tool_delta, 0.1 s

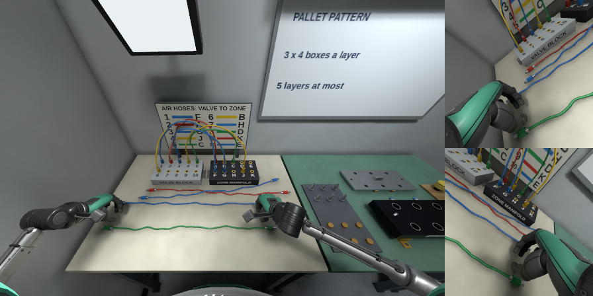R 148 565 264, -3 100 -1, 0 1 100, 18, tips 15 30 124, 24 64 125, 6 63 126, -10 41 65, -22 40 59. L -408 562 263, 3 100 -1, 0 -1 -100, 18, tips 15 -30 124, 23 -63 125, 7 -64 125, -10 -40 66, -21 -39 59. Base. Head 0 40. Camera 617, 0 65 76, 100 0 0

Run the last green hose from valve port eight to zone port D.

R500500500500500500501t501501500i500500500m500500500r500500500l500500500 L500500500500500500501t500500500i500500500m499501500r500501500l500499500 B500500500
